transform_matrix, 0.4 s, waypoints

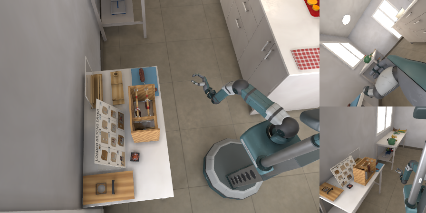R 697 209 872, 61 79 9, 79 -61 -1, 35, tips 15 22 124, 21 72 125, 4 72 125. Base. Camera -41 815 2426, 36 -16 -92, -38 -92 1
matrix: -0.050 0.793 0.607 0.697 -0.075 -0.609 0.790 0.209 0.996 -0.006 0.090 0.872; gripper: 0.035; thumb: 0.015 0.022 0.124; index: 0.021 0.072 0.125; middle: 0.004 0.072 0.125
base: 0.000 0.000 0.000

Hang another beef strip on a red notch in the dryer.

matrix: -0.049 0.792 0.609 0.698 -0.076 -0.611 0.788 0.210 0.996 -0.007 0.090 0.871; thumb: 0.015 0.021 0.124; index: 0.021 0.073 0.125; middle: 0.004 0.073 0.125
base: -0.055 -0.002 0.089
